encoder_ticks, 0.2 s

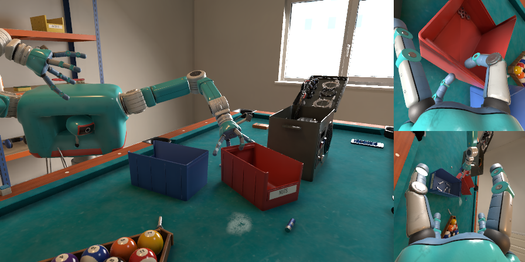R joints 103 24 -33 71 -66 74 -137, 448 116 375, -19 87 -45, 88 36 31, 126, tips 0 -73 123, 72 0 123, 0 72 123, -72 0 123. L joints 97 119 -106 102 -95 29 26, 476 656 97, 71 19 -68, 65 18 73, 28, tips 0 21 111, 96 0 109, 0 -20 111, -96 0 109. Torso joints 256. Camera 1338 349 433, -95 17 -27, 17 99 0
3224,2316,1672,2854,1296,2894,489,126,0,-73,123,72,0,123,0,72,123,-72,0,123,3152,3405,844,3210,964,2376,2348,28,0,21,111,96,0,109,0,-20,111,-96,0,109,256

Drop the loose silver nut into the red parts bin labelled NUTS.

3224,2317,1672,2854,1296,2894,489,126,0,-73,123,72,0,123,0,72,123,-72,0,123,3171,3393,884,3179,1039,2475,2283,28,0,22,111,96,0,109,0,-20,111,-96,0,109,256
